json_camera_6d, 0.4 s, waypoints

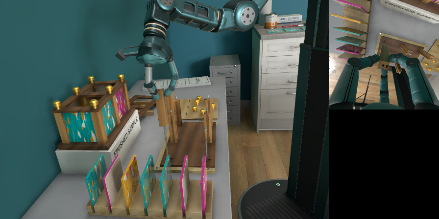R -15 -49 785, 11 91 40, 43 -41 80, 24, tips 0 -20 152, 18 11 152, -17 10 152. Base. Camera 525, -11 -91 -40
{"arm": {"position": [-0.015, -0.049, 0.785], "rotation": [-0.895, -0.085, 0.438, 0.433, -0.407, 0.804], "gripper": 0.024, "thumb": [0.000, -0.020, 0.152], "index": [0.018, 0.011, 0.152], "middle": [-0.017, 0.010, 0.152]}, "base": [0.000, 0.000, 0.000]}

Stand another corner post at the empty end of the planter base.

{"arm": {"position": [-0.014, -0.044, 0.790], "rotation": [-0.896, -0.092, 0.435, 0.433, -0.402, 0.806], "gripper": 0.009, "thumb": [0.000, -0.015, 0.150], "index": [0.009, 0.004, 0.147], "middle": [-0.010, 0.008, 0.149]}, "base": [0.000, 0.000, 0.000]}
